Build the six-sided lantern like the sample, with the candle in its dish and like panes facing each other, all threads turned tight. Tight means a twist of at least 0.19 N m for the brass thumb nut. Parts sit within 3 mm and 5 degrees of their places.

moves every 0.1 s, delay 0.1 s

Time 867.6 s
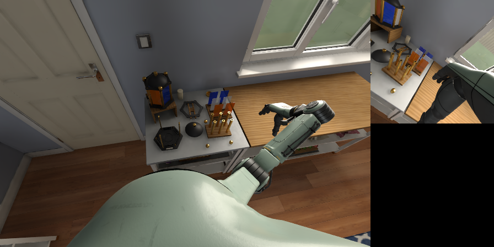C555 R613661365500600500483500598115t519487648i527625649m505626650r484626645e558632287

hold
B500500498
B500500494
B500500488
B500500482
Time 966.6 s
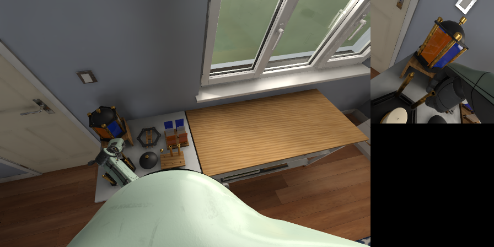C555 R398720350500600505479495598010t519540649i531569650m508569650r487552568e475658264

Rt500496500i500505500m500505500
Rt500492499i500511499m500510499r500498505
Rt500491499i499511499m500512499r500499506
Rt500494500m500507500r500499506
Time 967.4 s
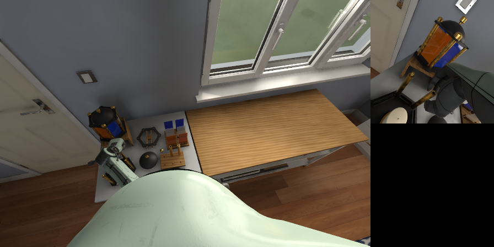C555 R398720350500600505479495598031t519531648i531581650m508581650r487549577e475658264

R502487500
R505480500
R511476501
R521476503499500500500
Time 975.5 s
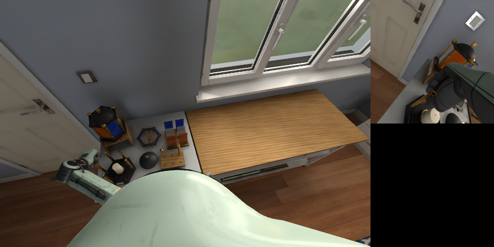C555 R371710327500600500479500598006t519543649i531567650m508569650r486552567e460653262

hold
R501501500
hold
hold
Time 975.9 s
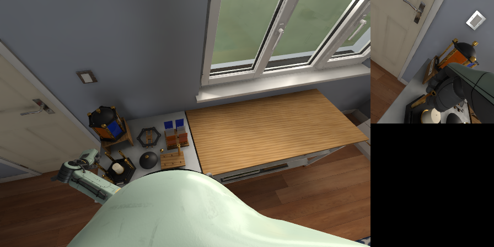C555 R371711328500600500479500598006t519543649i531567650m508569650r486552567e460653262

hold
R500500500
R500502499501500500500
R500503498502500500500
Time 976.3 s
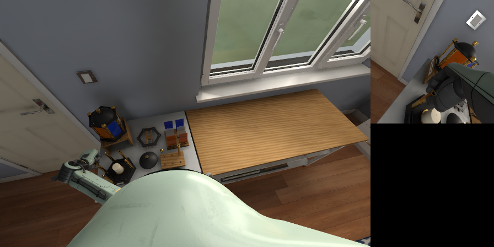C555 R371711328500600501479499598006t519543649i531567650m508569650r486552567e460653262

R500504498502500500500
R500505498
R500505499
R500505500
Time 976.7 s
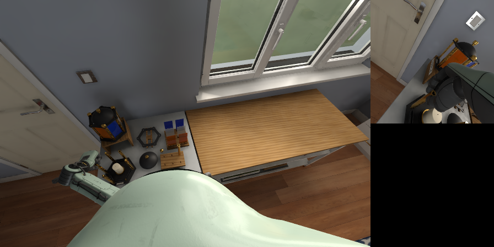C555 R371713327500600503479497598006t519543649i531567650m508569650r486552567e460653261

R500505500
R500505500
R500505500
R500505500
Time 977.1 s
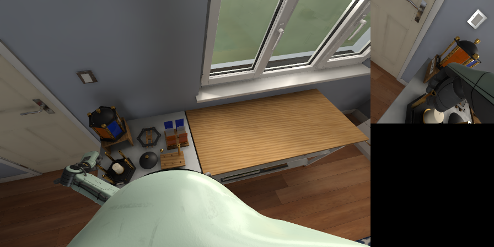C555 R371716327500600503479497598006t519543649i531567650m508569650r486552567e460653261

R501505500
R500505500
R500505500
R500504500
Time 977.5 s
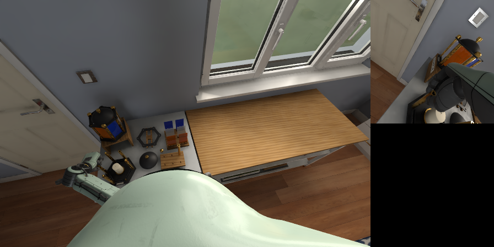C555 R371718327500600503479497598006t519543649i531567650m508569650r486552567e460653261

R501504500
R500504500
hold
hold
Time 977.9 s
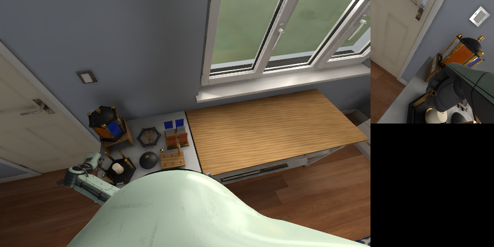C555 R371720327500600503479497598006t519543649i531567650m508569650r486552567e460653261

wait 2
R501501500t500508497i499495498m500496498
Rt500501500i500499500m500499500
Rt500499500i500501500m500501500
hold
Rt500500499i500501500m500501500
Rt500499500i500501500m500501500
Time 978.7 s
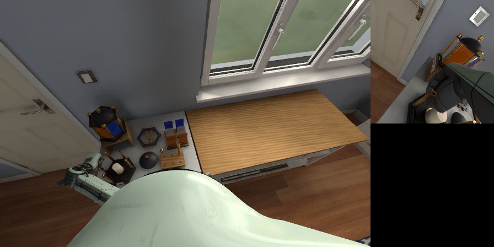C555 R371720327500600503479497598009t519541649i531569650m508570650r486552567e460653261

Rt500496500i500504500m500505500
Rt500492500i500511500m500509500r500498505
Rt500491500i499512500m500511500r500499506
Rt500494500i500508500m500506500r501499506
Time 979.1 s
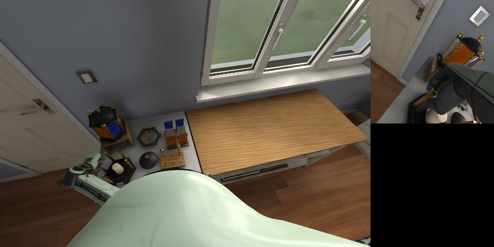C555 R371720327500600503479497598022t519535649i531576650m508577650r486551570e460653261

Rr501499506
Rr500498505
R500497500r500498505
R500492500
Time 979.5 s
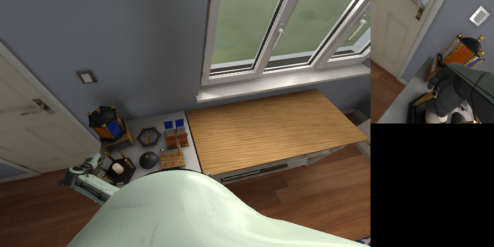C555 R371720327500600503479497598031t519531649i531581650m508581650r486549578e460653261

R502487500
R505481501
R513478503
R524479507
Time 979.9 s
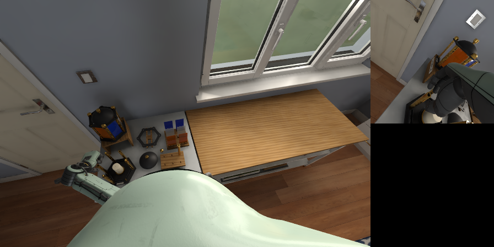C555 R373713327500600503478497598031t519531649i531581650m508581650r487548580e462654261

R536482510
R543482513
R548483514
R550487514
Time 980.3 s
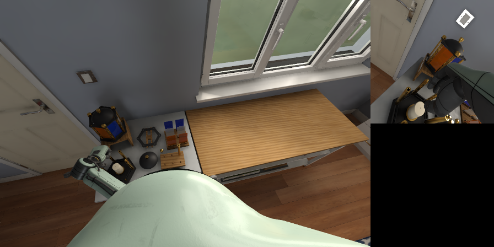C555 R389705332499600503478497598031t519531649i531581650m508581650r487548580e472658259

R551491514
R551496515499500499500
R551499515
R551500515
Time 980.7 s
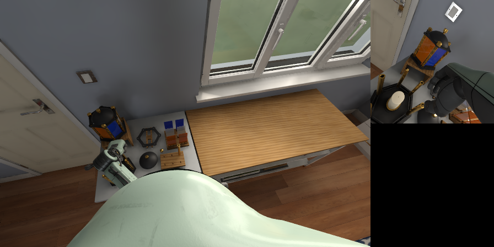C555 R415701339500600502478498598031t519531649i531581650m508581650r487548580e489662253

R551500514
R551501514
R551502514
R551501515
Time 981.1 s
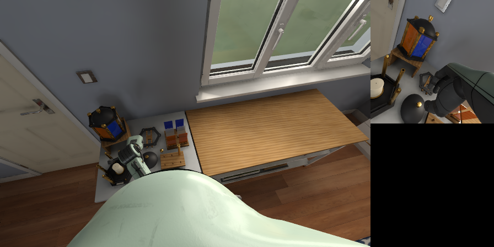C555 R437702345500600502478498598031t519531649i531581650m508581650r487548580e497663247

R551501515
R551502515
R551502514499501499500
R551502514
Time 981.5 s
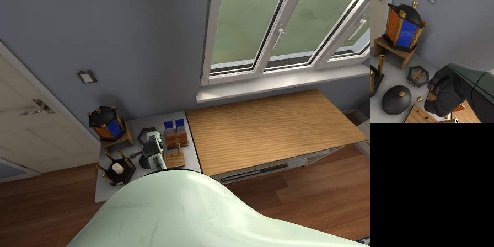C555 R457702351499600501478499598031t519531649i531581650m508581650r487548580e499663243

R551503515
R550503514
R547502514
R541503512
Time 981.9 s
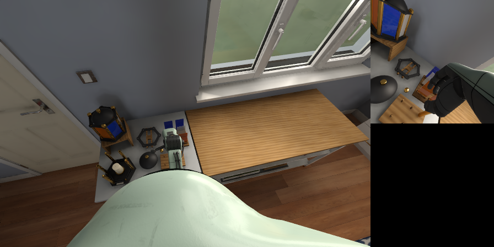C555 R482703357499600501479499598031t519531649i531581650m508581650r487548580e499663244

R531506508
R518511505
R508514503
R503511501
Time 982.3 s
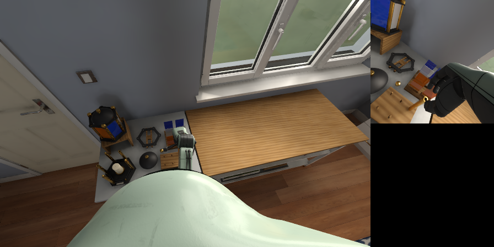C555 R491707360500600500479499598031t519531649i531581650m508581650r487548580e499663246

R501506500
R500503499500500500500
hold
hold
